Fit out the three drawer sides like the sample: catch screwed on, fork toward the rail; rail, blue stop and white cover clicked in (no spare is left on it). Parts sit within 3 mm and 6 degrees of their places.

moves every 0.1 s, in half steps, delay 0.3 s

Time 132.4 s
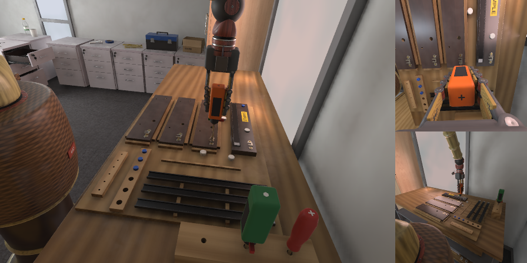C534 R523578401501600500599499489041e436449391

R495522497
hold
hold
hold
hold
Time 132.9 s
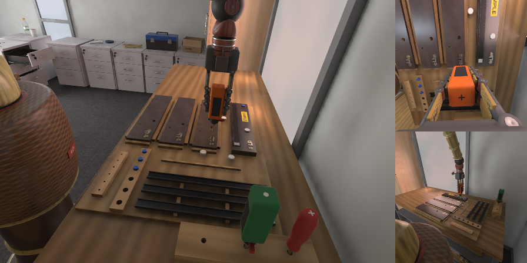C534 R523578401501600499599499490041e436449391

hold
R495500497
R494480499
R494468507
R496460518
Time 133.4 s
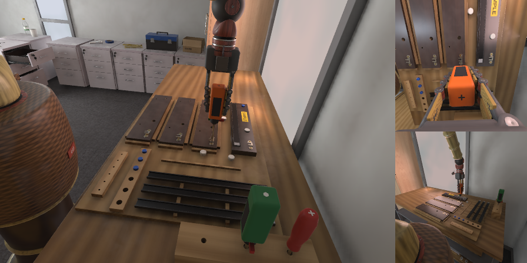C534 R523578401501600499599499489041e436449391

R499470533
R503486542
R504506538
R505514526
R502512511
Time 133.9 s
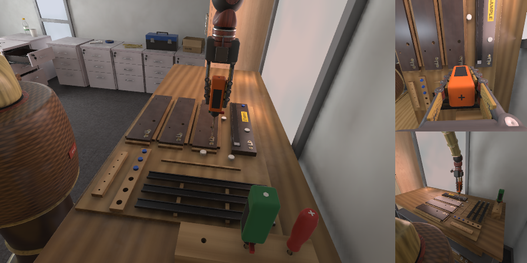C534 R523573407501600499599499488041e434447393

R498506502
R497500497
R497500497
R498504498
R498506498
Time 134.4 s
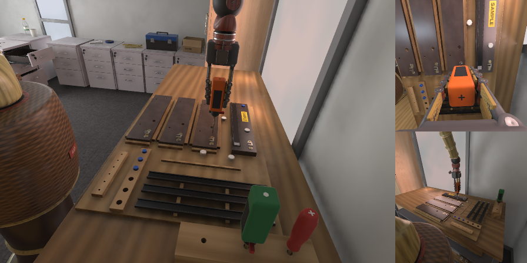C534 R524576410501600499599499488041e435449395

hold
hold
R497506497
R497510497
R497514497
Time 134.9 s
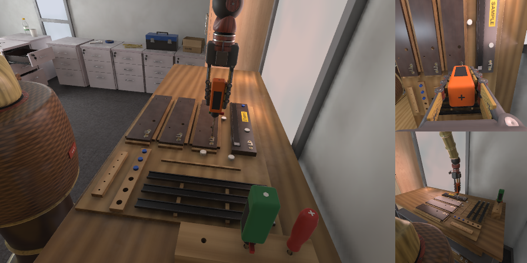C534 R524577410501600499599499488041e436449395

R497520497
R497520497
hold
R495520497
hold
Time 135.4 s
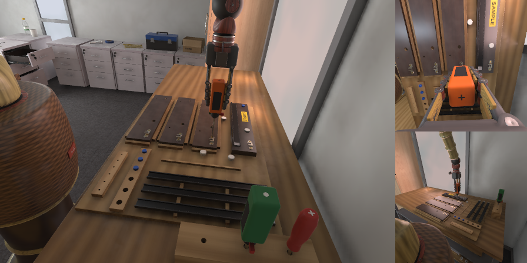C534 R524578410501600499599499489041e437450396

R495520497
R495522497
hold
hold
R495522497
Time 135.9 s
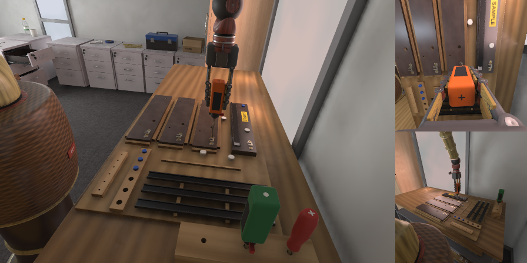C534 R524578410501600499599499489041e437450396

hold
R495522497
hold
hold
hold
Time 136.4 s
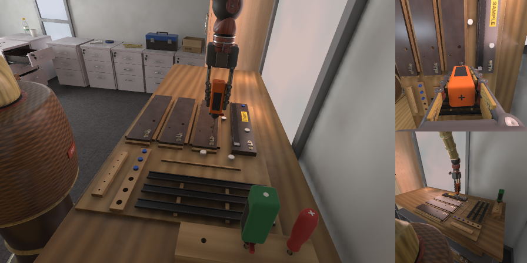C534 R524578410501600499599499489041e437451396

hold
R495498497
R493474492
R491452474500510500500
R489436448500516500500
R485446417500532498500
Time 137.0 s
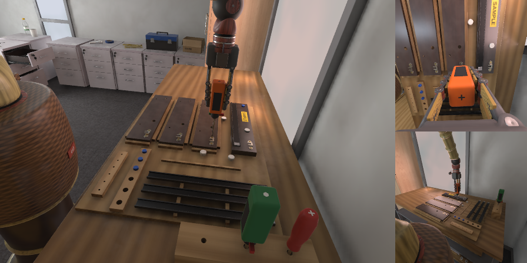C534 R524578410501600499599499489041e436450395

R482464394500546500500
R483482384500556502500
R487486382500562502500
R486488384498566500500
R484486384498570500500
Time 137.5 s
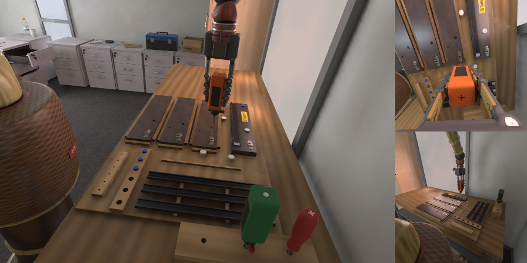C534 R521568393501600500593499464041e430443386

R483486384498570500500
R483486382498572500500
R484486384498570500500
R486486384498568500500
R486488384498566500500
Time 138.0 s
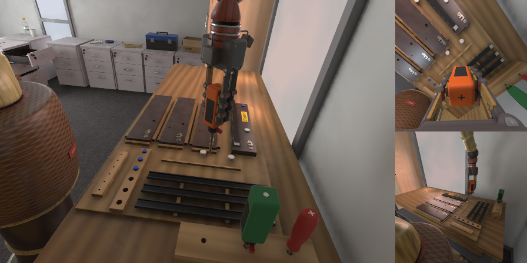C534 R517566364500600500558500419041e427441373

R484490384498562500500
R482492386500554500500
R484496388500544500500
R485500390498528500500
R486504397
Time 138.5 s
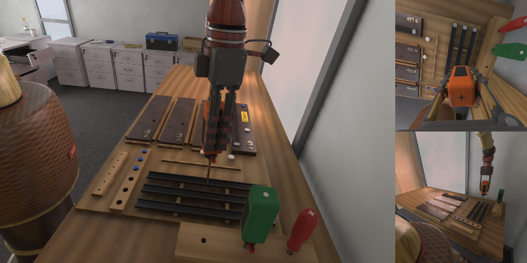C534 R514564334500600500504500400041e426442361

R488502415
R491500441
R494498470
hold
hold
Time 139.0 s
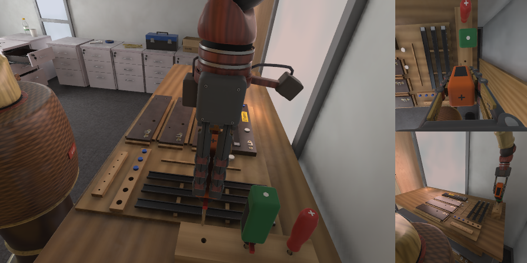C534 R511566309500600500488500401041e427446350

hold
hold
hold
hold
hold
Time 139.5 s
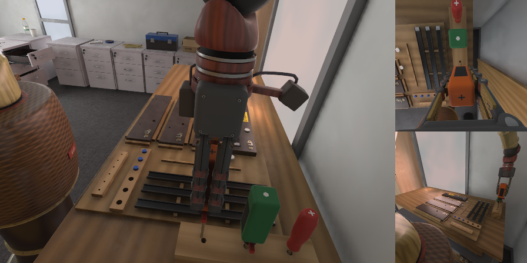C534 R510566307500600499488499401041e427446349

R497492505
hold
R497494505
hold
hold
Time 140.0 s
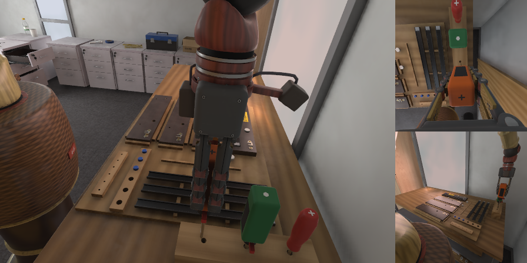C534 R510566307500600499488499401041e427446349

hold
R504500501
R508506502
R508512502
R502514502
R498516502
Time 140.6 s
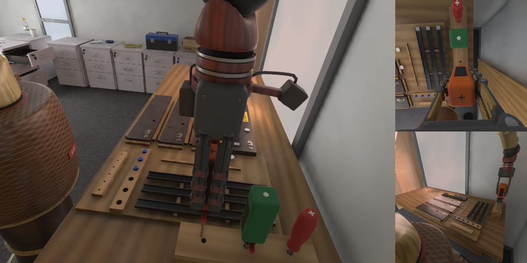C534 R511567307500600499488499401041e428447349

R496522501
R498528502
R498536502
R498538502
R498536502
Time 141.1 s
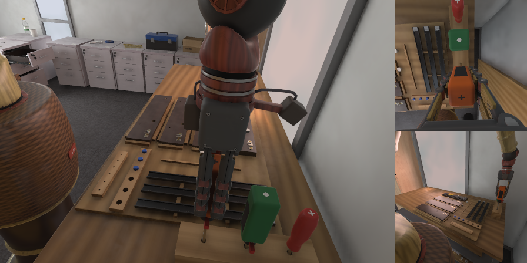C534 R512572307500600499488499401041e430450348

R498526502
R497520503
R498512502
R498508502
hold
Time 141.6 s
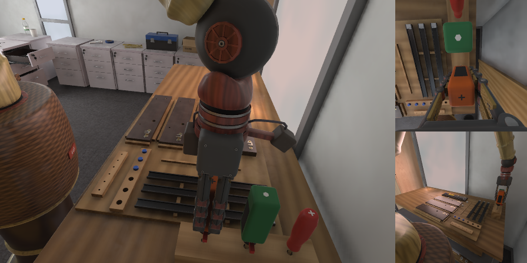C534 R512582307499600499488499401041e433454347

hold
R498494502
hold
hold
R498496502500500500519
hold
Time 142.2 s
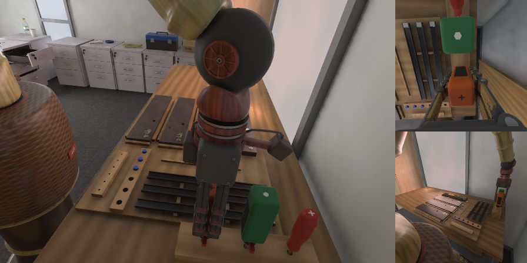C534 R512585307499600499488499401041e434455346

hold
hold
hold
hold
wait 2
R497488503
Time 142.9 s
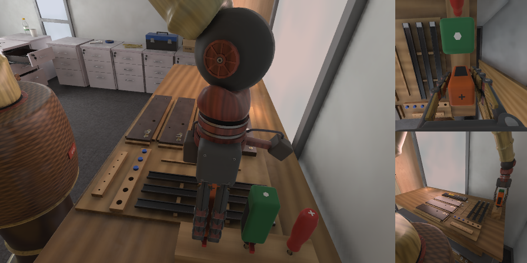C534 R512584307499600499488499401061e434455346

R495470503
R498448502
R498432502
R498424502
R498422502
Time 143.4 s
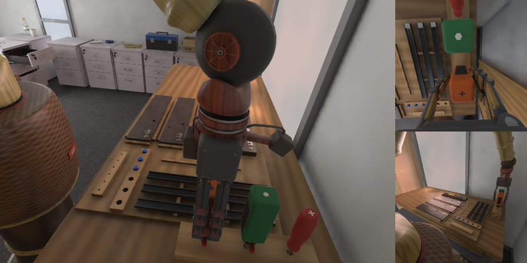C534 R512580307499600499488499401061e432453347

R498428502
R497438503
R498452510
R500464518
R502474537
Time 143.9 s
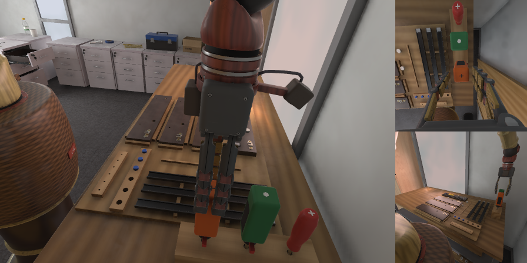C534 R512563307500600499488499401060e427446350

R504484558
R504498583
R507508600
R503522589500484500475
R493534550500456500500
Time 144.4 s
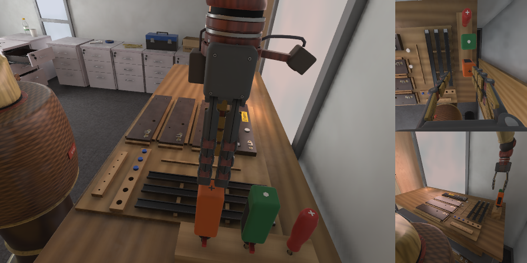C534 R513558318500600499488499401061e426442356

R482544517502432500500
R479542502502420498500
R479542504502416498500
R482538506500416500500
R484536509500416500500
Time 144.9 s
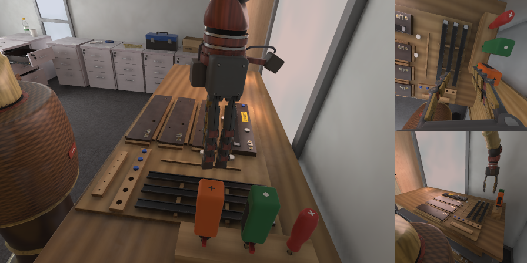C534 R512567330500600499528499404054e426443360

R484536509500414500500
R482536506500414500500
R483534504500416500500
R482534506500416500500
R484532507500416500500
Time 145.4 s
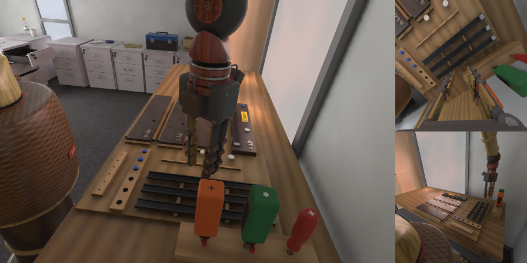C534 R508577331500600499585499447035e427445359

R486532507500414500500
R484534507500414500500
R485536505500416500500
R485536505500416500500
R487536505500416500500
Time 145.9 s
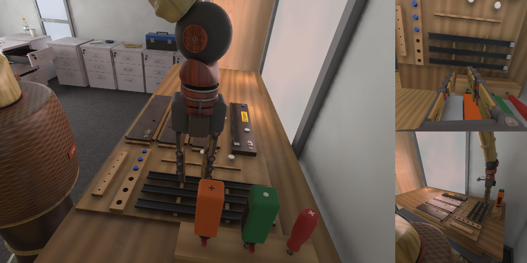C534 R505587332500600500598500518035e429448359

R487538505500414500500
R491540504500416500500
R493542503500416500500
R495544503500418500500
R495546503500422500500
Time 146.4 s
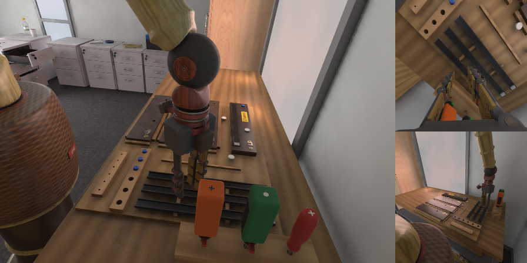C534 R502597333500600500561500579035e432452357

R495534503500442498500
R496516501500470498500
hold
hold
hold
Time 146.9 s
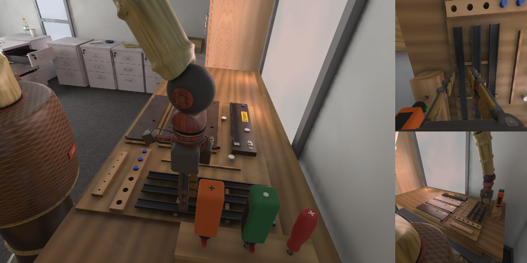C534 R502607333500600500511500599036e436457356

R500496502
hold
hold
hold
R515500499
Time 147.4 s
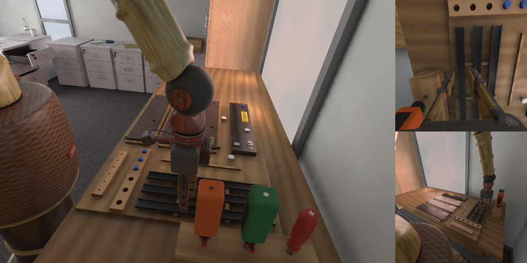C534 R502607333500600500511500599036e436457356

R531506497
R542514497
R540518496
R529518498
R516514500
R504510501
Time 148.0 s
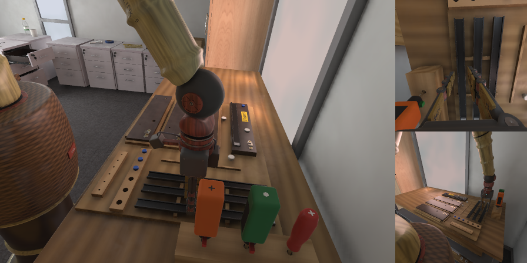C534 R508609332500600500511500599036e441463355

R500504500
hold
hold
R498498502500500500479
hold
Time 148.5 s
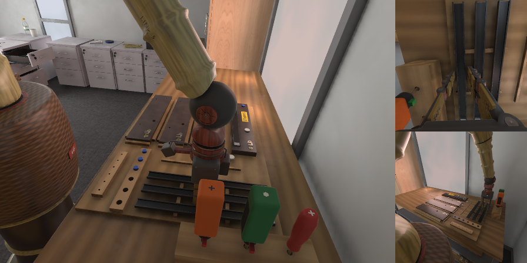C534 R512613332500600500511500599036e443466355

hold
hold
hold
hold
hold
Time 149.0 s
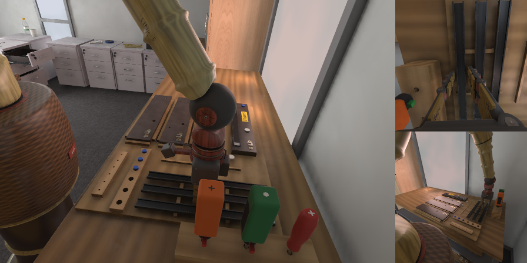C534 R512613332500600500511500599035e443466355

hold
hold
hold
hold
hold
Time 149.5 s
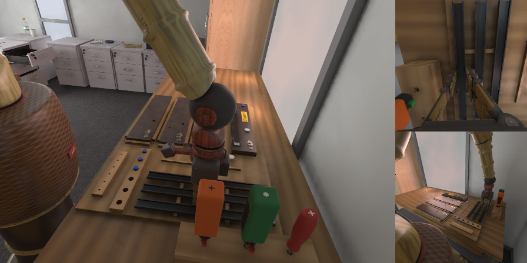C534 R511613332500600500511500599025e443466355

R498474502
R497452503
R497428516498504500500
R490426537500510500500
R487440571500522500500
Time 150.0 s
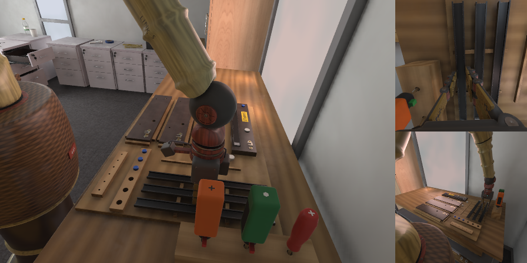C534 R512609332500600500511500599025e442463355

R481464598500534500500
R477486616500542502500
R478494618500546500500
R478496618502550500500
R476496618502552500500
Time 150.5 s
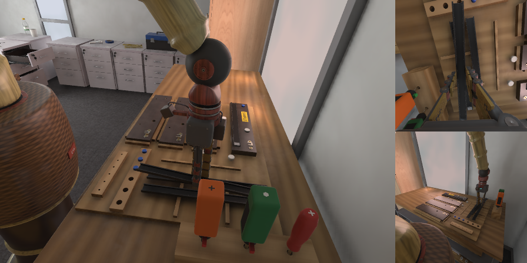C534 R508598350500600499532501595025e436453366

R476496618502556500500
R479496616502556498500
R479496616502556498500
R479496616502556500500
R479496616502558500500
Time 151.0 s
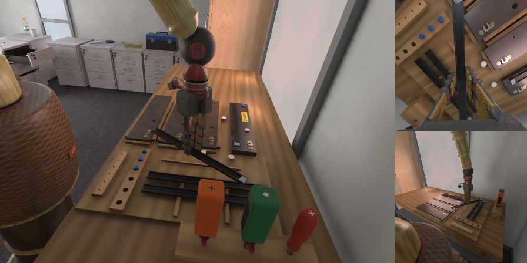C534 R503598379500600499571500570025e433450381

R477496616502556500500
R477496616502554500500
R477496616502552500500
R479498614502550498500
R479498614502546498500
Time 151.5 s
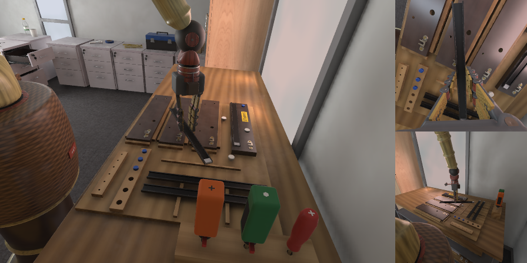C534 R498598409500600499596500529025e430449396

R479496614502540500500
R479498614502534500500
R480508608502520500500
R481520596
R488532565
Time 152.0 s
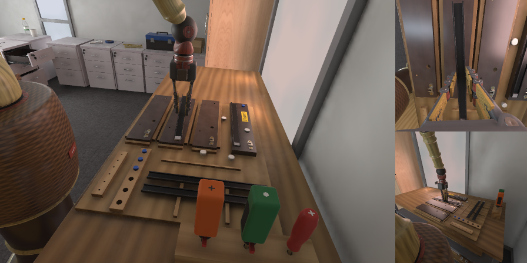C534 R493598438500600499600500492025e428450410

R493538531
R499528506
hold
hold
hold
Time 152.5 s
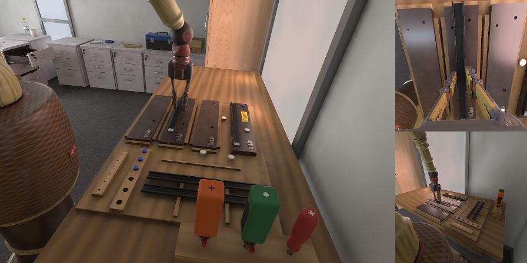C534 R491606453500600500599500489025e430457419

hold
Re514496511
hold
hold
hold
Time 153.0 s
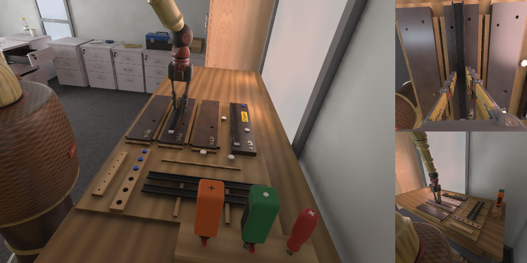C534 R491606453500600500599500489025e430456420

hold
hold
R497496495
hold
R499496496
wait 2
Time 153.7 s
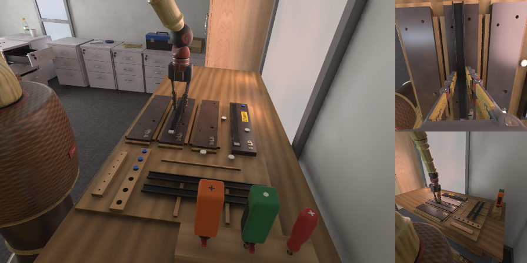C534 R491606453500600500599500489025e431456420

hold
R487498495
R477500495
R473502494
R479502495
R484504497
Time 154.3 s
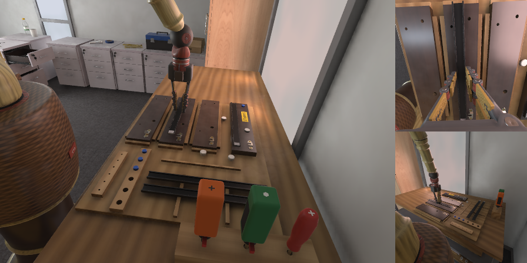C534 R490606452500600500599500489025e430455419

R490502498
R497500497
R498502498
R498504498
R498504498
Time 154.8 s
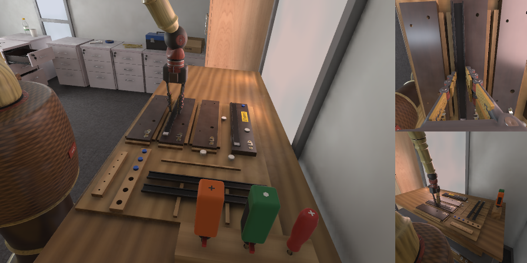C534 R486608452500600500599500489025e429455420

R498502498
hold
hold
hold
R497504497
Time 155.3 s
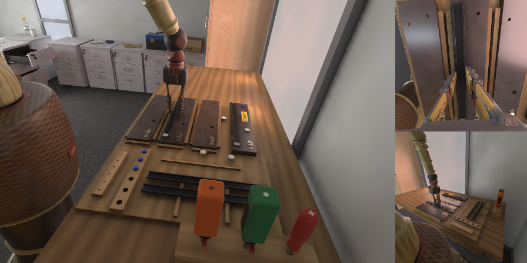C534 R486609452500600500599500489025e430456420

R497512497
R495520497
R495522497
R495516497
R497508497
R498502498
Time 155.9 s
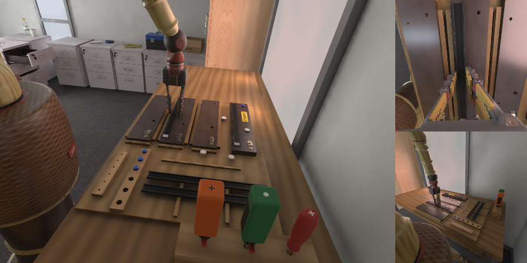C534 R486610452500600500599500489025e430457421

R498498498
R498494498
hold
R498492498
hold
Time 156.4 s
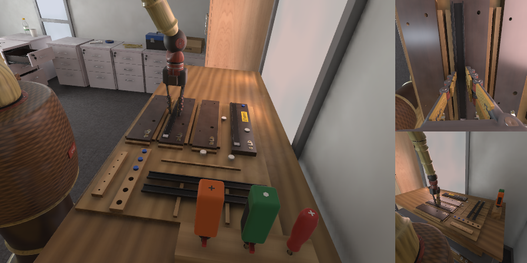C534 R486610452500600500599500489025e430457420

hold
hold
R498494498500500498510
hold
hold
R498494498500500500500
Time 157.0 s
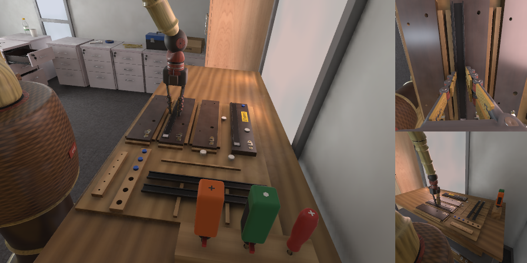C534 R486610452500600500599500489025e430456420

hold
hold
R498490500
R498476498
R501462484500494500500
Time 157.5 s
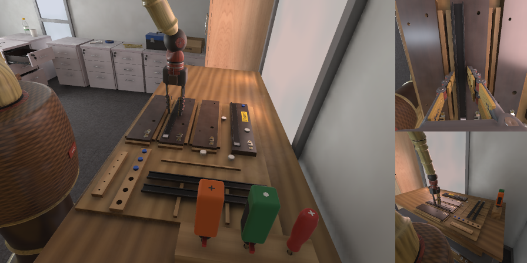C534 R486610452500600500599500489035e430456420

R505452458500480500500
R510456424500466500500
R518472398500456500500
R522488382500450500500
R523496376500444500500
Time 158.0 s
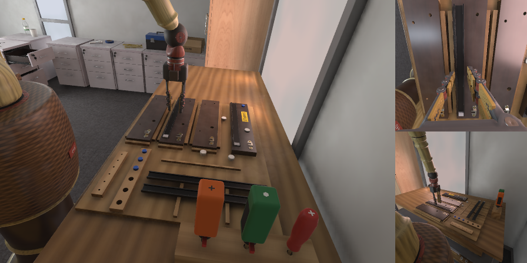C534 R487603447500600500600500497035e427451414

R523498376498442500500
R523498378498440500500
R523496378498438500500
R523496378498436500500
R523496376498436500500
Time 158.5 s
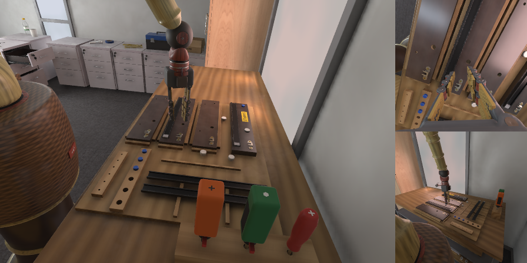C534 R492601418500600501591499541035e429448399

R525498378498436500500
R525498376498438500500
R523498378498442500500
R522500380498446500500
R521504384498450500500
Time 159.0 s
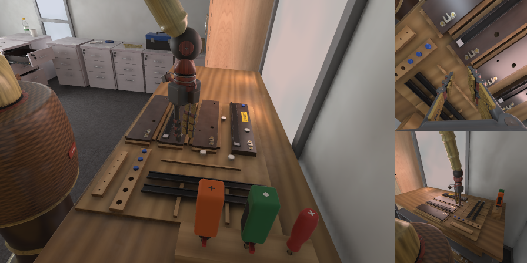C534 R498601388500600501556499583035e433449383

R519516404498458500500
R512528435498468500500
R505530468498480498500
Re523512497
hold
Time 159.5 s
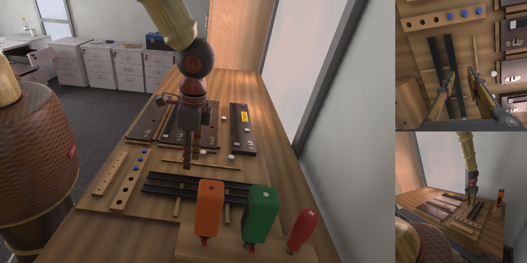C534 R504603360499600501518499598035e437454370

R497496503498500500500
hold
hold
hold
hold
